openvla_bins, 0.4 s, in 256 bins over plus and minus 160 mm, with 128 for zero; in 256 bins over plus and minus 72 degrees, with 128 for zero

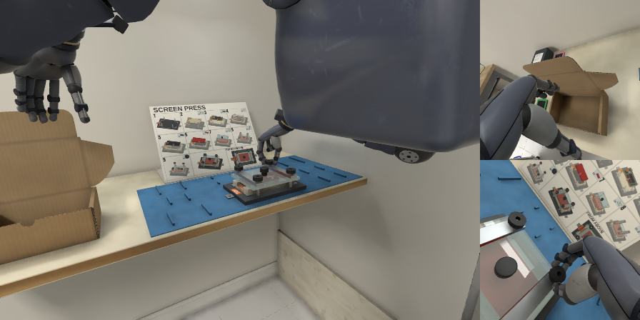R 102 4 829, 3 96 27, -78 -15 61, 19, tips 8 29 123, 25 63 125, 6 64 125, -10 43 56, -22 42 51. L -341 -86 465, 3 96 27, 90 10 -43, 96, tips 15 12 123, 21 -106 124, 4 -106 125, -13 -107 122, -28 -104 102. Camera 301, -3 -96 -27

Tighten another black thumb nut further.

128 128 128 128 144 133 11 130 128 128 128 128 128 128 128 128 128 128 128 128 128 128 128 128 128 128 128 128 255 128 128 128 128 128 128 128 128 128 128 128 128 128 128 128
